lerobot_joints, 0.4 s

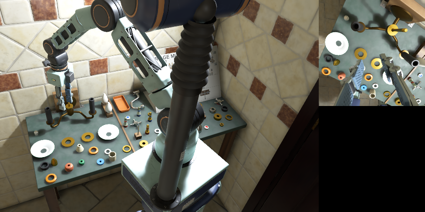R joints -11 45 4 89 -4 46 -15, 571 133 202, 0 0 -100, 52 -85 0, 43. Torso joints 423. Base. Camera -355 473 1049, 53 -52 -67, -64 -76 9
{"j1.pos": -11.3, "j2.pos": 45.0, "j3.pos": 3.8, "j4.pos": 88.6, "j5.pos": -4.0, "j6.pos": 46.4, "j7.pos": -15.0, "grip.pos": 31, "t1.pos": 422.9, "forward.pos": 0.0, "left.pos": 0.0, "turn_left.pos": 0.0}

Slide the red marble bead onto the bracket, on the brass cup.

{"j1.pos": -19.1, "j2.pos": 42.4, "j3.pos": 3.8, "j4.pos": 105.4, "j5.pos": -4.8, "j6.pos": 32.4, "j7.pos": -8.0, "grip.pos": 31, "t1.pos": 422.9, "forward.pos": 0.0, "left.pos": 0.2, "turn_left.pos": 0.0}
